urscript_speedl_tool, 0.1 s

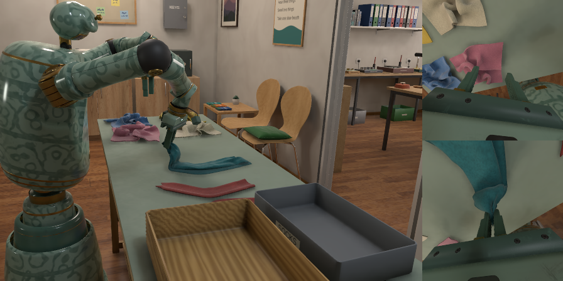R -144 388 1292, -27 96 11, -35 1 -94, 7. L -265 258 1632, 0 100 1, -20 1 -98, 60. Base. Camera 469, 1 28 96, 100 -2 0

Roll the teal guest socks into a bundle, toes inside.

speedl(in_tool([0.074, 0.000, -0.035, 0.01, -0.34, -0.02]), a=5) # right
rq_move(240) # right
speedl(in_tool([0.000, 0.000, 0.000, 0.00, 0.00, 0.00]), a=5) # left
rq_move(117) # left
set_base([0.000, 0.000, 0.00])
